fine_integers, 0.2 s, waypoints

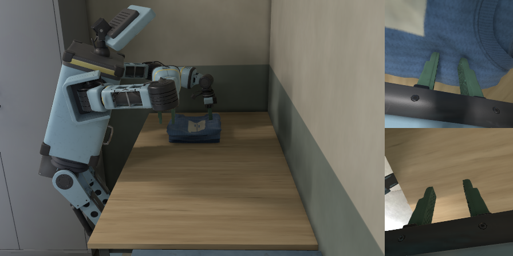R 340 -128 232, 1 8 -100, 98 -20 -1, 44. L 623 344 74, 9 -2 -100, 17 98 0, 30. Base. Camera 213 -1871 831, 13 93 -34, 99 -15 -3
33998,-12840,23186,-23882,-19469,-868,4372,62315,34432,7371,2647,30359,-148,3046,0,0,0

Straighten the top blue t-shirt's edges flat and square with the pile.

33988,-12819,23183,-23883,-19466,-867,4372,62314,34416,6863,2638,30365,-158,3048,2,-48,0
